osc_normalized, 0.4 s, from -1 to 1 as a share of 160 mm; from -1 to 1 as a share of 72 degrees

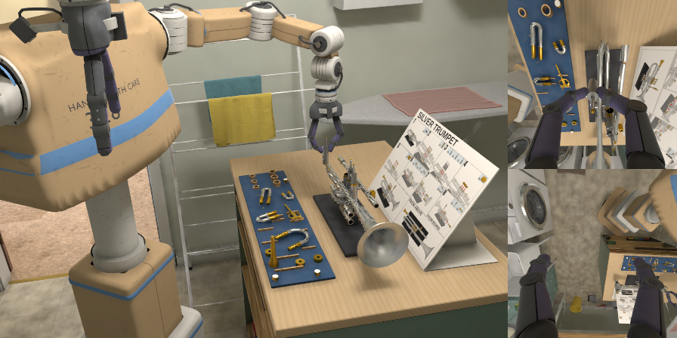R 297 -258 569, 0 0 -100, -57 82 0, 126, tips 0 -74 146, 0 74 147. L 339 537 197, -1 0 -100, 83 56 -1, 9, tips 0 14 145, 0 -12 145. Base. Camera 728 -716 784, -40 80 -44, 91 42 -6

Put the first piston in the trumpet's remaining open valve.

[0.001, -0.002, 0.000, 0.000, 0.000, 0.000, -1.00, 0.000, 0.000, 0.000, 0.000, 0.000, 0.000, 0.401, -0.228, 0.055, 0.000, 0.000, 0.000, 1.00, 0.000, 0.000, 0.000, 0.000, 0.000, 0.000, 0.000, 0.000, 0.000]
